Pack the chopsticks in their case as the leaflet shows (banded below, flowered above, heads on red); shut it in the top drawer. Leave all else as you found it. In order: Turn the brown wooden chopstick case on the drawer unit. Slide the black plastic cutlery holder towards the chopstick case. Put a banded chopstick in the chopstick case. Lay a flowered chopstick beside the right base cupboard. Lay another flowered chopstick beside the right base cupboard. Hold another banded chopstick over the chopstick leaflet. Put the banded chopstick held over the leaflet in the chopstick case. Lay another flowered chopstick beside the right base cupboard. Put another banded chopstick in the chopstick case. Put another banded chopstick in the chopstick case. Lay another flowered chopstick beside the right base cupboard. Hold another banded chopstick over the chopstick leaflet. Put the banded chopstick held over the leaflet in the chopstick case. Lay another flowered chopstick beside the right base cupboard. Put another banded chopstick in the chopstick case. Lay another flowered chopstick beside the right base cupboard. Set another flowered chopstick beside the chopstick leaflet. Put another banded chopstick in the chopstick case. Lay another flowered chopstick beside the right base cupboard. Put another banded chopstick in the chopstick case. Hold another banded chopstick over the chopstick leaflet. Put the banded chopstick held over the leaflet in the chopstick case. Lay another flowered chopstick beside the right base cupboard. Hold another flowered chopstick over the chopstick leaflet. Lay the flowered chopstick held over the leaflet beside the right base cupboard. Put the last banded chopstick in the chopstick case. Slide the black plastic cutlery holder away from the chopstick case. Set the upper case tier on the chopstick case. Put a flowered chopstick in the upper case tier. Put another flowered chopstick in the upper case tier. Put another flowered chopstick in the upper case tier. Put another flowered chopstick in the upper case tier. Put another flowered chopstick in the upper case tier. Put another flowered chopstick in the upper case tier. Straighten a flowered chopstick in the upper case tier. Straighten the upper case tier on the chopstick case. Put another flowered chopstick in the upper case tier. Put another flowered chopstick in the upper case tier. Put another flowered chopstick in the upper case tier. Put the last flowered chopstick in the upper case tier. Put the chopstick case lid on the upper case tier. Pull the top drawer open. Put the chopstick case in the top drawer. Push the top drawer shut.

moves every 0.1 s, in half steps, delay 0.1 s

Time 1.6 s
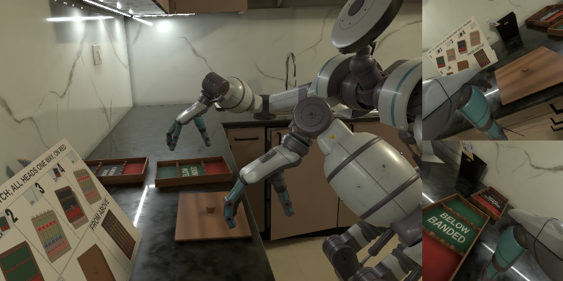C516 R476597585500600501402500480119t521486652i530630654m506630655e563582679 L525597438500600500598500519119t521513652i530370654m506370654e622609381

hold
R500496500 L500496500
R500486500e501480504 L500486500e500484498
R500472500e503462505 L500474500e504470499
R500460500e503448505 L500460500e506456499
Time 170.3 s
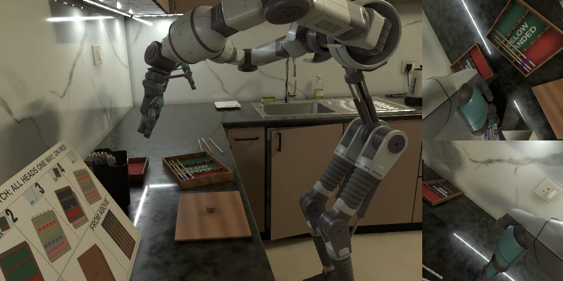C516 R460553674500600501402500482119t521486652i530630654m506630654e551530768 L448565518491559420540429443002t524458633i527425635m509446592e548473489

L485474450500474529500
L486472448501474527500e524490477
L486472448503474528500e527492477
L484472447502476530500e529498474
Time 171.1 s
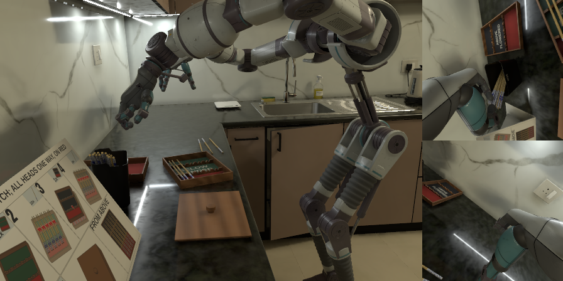C516 R460552674500600501402500482119t521486652i530630654m506630654e551530768 L442553496497560420583457464002t524458633i527425635m509446592e558471480

L485474445505480532500
L485476445507480533500
L486476444507482533500e531510475
L488474442507482533500e531510475
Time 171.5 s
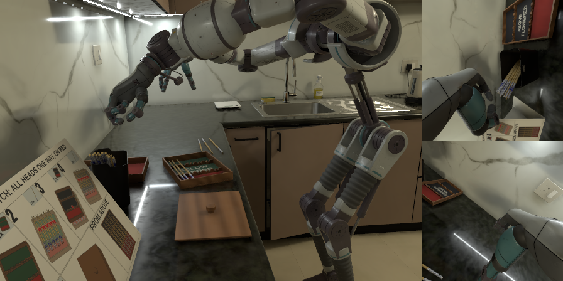C516 R460553674500600501402500482119t521486652i530630654m506630654e551530768 L439548485495563423595479476002t524458633i527425635m509446592e564474474

L487474444507484533500e531514475
L486474444509484534500e532516473
L488478442509484534500
L489480447508486532500
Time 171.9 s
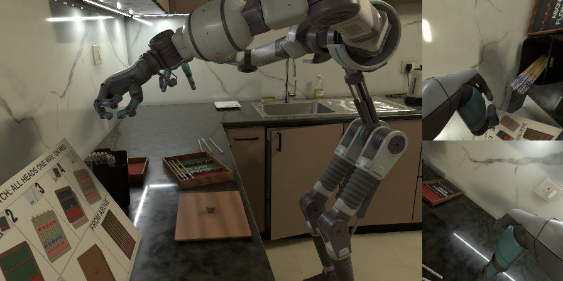C516 R460553674500600501402500482119t521486652i530630654m506630654e551531768 L436543473489566426599503488002t524458633i527425635m509446592e570477469

L491482456507490526500
L493486467506494520500
L495490475504496517500
L496494483502498511500
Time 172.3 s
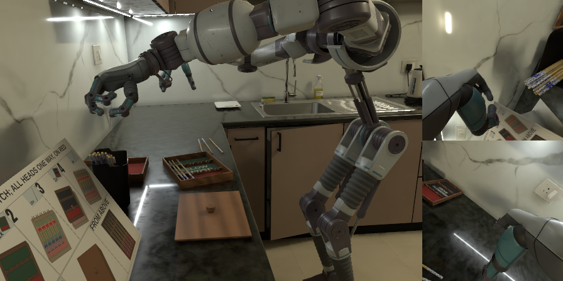C516 R460553674500600501402500482119t521486652i530630654m506630654e551531768 L433540465483568429598521496002t524458633i527425635m509446592e575481465

L498496489501498506500
hold
L500500500499500502500
hold
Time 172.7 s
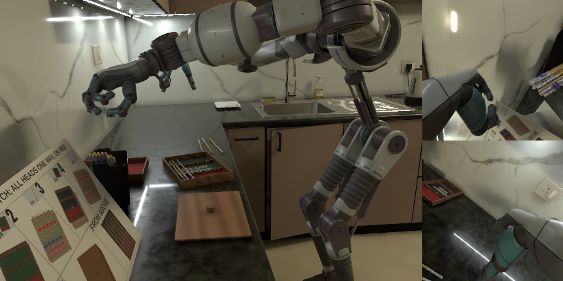C516 R460553674500600501402500482119t521486652i530630654m506630654e551531768 L433539463481568429597524497002t524458633i527425635m509446592e576482464

L500500500
hold
hold
L489522521503492492500e467492522
L476544544504484483500
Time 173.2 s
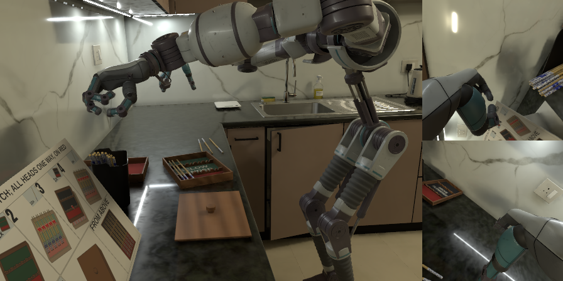C516 R460553674500600501402500482119t521486652i530630654m506630654e551531768 L433539463481568429597525498002t524458633i527425635m509446592e576482464

L467554562503482481500
L468556560503482481500
L476544549504484483500
L483536537503486485500e441502550
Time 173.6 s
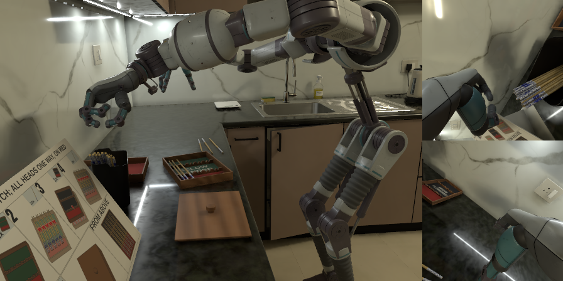C516 R459553674500600501402501482119t521486652i530630654m506630654e551531768 L428550474499571430599511510002t524458633i527425635m509446592e561483474

L490524527502490489500
L491518521502494494500
L492510512502496497500
L496508507
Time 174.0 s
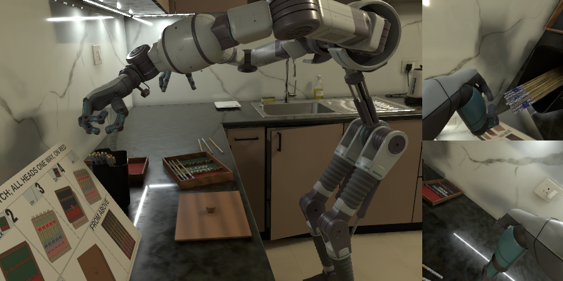C516 R460553674500600501402500482119t521486652i530630654m506630654e551531768 L426555479508572431598505517002t524458633i527425635m509446592e552484482

L498504503
hold
hold
hold
L506508502496508509500t500499500i500501500
